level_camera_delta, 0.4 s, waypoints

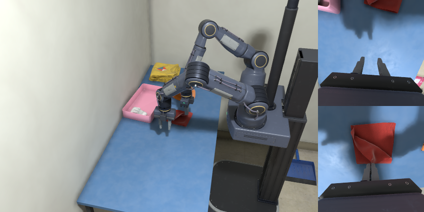R 138 1094 1374, 4 100 -6, 34 4 94, 2. L 2 1038 1182, 0 100 0, 96 0 -27, 38. Base. Camera 1159, -2 60 80, 100 3 0

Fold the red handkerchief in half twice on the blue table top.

R482488526490499492503 B500500500
